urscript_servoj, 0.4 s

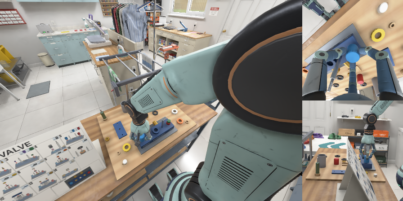R joints -12 -2 133 -3 40 -11, 295 65 101, 0 0 -100, 90 43 0, 37, tips 0 -27 146, 23 13 146, -23 14 146. Torso joints 243. Base. Camera 43 165 634, 60 -39 -69, -55 -84 0
servoj([-0.2134, -0.0378, 2.3224, -0.0587, 0.6974, -0.1917])
rq_move(189)
set_thumb([0.000, -0.027, 0.146])
set_index([0.023, 0.013, 0.146])
set_middle([-0.023, 0.014, 0.146])
set_torso([0.243])
set_base([0.000, 0.000, 0.0000])

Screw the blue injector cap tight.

servoj([-0.2116, -0.0394, 2.3241, -0.0547, 0.6948, -0.8923])
rq_move(216)
set_thumb([0.000, -0.020, 0.144])
set_index([0.013, 0.007, 0.143])
set_middle([-0.014, 0.008, 0.143])
